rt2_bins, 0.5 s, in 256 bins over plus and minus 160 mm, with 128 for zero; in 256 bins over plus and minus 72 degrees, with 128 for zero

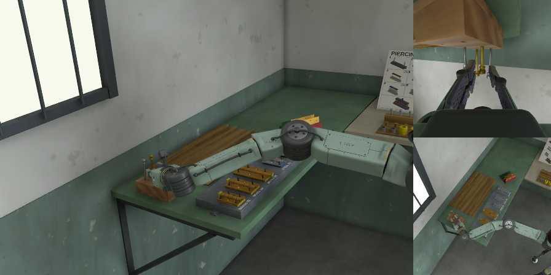R 1041 173 97, 84 -47 -26, 49 87 0, 28. Base. Camera 94 1171 768, 54 -75 -38, -82 -56 -6

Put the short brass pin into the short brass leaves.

0 128 128 128 128 128 128 239 128 128 128
